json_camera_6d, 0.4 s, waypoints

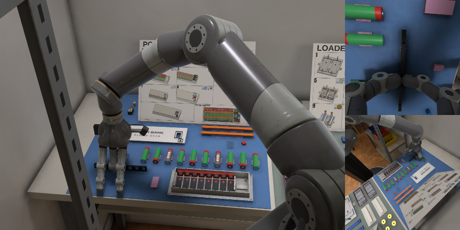R -167 162 1261, 4 85 53, -15 53 -83, 0, tips 0 -14 158, 30 116 164, 0 9 160, -30 117 164. Base. Camera 860, -5 -82 -57
{"arm": {"position": [-0.167, 0.162, 1.261], "rotation": [0.987, 0.044, -0.152, -0.152, 0.531, -0.834], "gripper": 0.000, "thumb": [0.000, -0.014, 0.158], "index": [0.030, 0.116, 0.164], "middle": [0.000, 0.009, 0.160], "ring": [-0.030, 0.117, 0.164]}, "base": [0.000, 0.000, 0.000]}

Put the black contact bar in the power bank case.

{"arm": {"position": [-0.154, 0.142, 1.239], "rotation": [0.987, 0.042, -0.155, -0.153, 0.521, -0.840], "gripper": 0.000, "thumb": [0.000, -0.011, 0.156], "index": [0.030, 0.103, 0.172], "middle": [0.000, 0.005, 0.158], "ring": [-0.030, 0.106, 0.170]}, "base": [0.000, 0.000, 0.000]}
